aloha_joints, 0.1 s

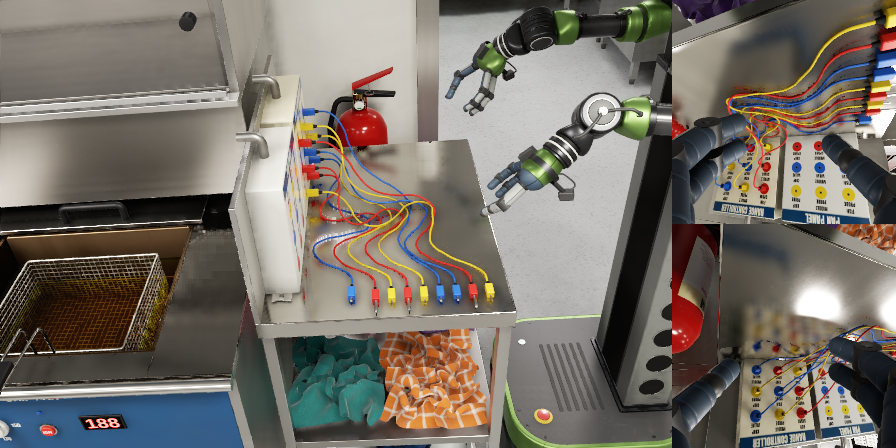R joints -7 -47 141 -37 -50 -79, 344 -209 143, 62 29 -73, -42 91 0, 71, tips 0 -45 145, 12 44 147, -12 44 147. L joints -10 -47 141 -39 -50 -76, 342 204 141, 62 -29 -73, 42 91 0, 60, tips 0 39 145, 12 -38 147, -12 -38 147. Torso joints 758. Base. Camera 569 1231 878, 6 -80 -60, -100 -1 -9
[-0.166, -0.823, 2.463, -0.678, -0.880, -1.319, 0.48, 0.000, 0.039, 0.145, 0.012, -0.038, 0.147, -0.012, -0.038, 0.147, -0.130, -0.815, 2.469, -0.639, -0.872, -1.373, 0.57, 0.000, -0.045, 0.145, 0.012, 0.044, 0.147, -0.012, 0.044, 0.147, 0.758, 0.000, 0.000, 0.000]

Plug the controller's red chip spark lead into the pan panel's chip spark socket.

[-0.164, -0.824, 2.463, -0.677, -0.878, -1.321, 0.48, 0.000, 0.040, 0.146, 0.012, -0.038, 0.147, -0.012, -0.039, 0.147, -0.133, -0.815, 2.469, -0.642, -0.874, -1.370, 0.57, 0.000, -0.045, 0.146, 0.012, 0.044, 0.147, -0.012, 0.044, 0.147, 0.757, 0.000, 0.059, -0.002]
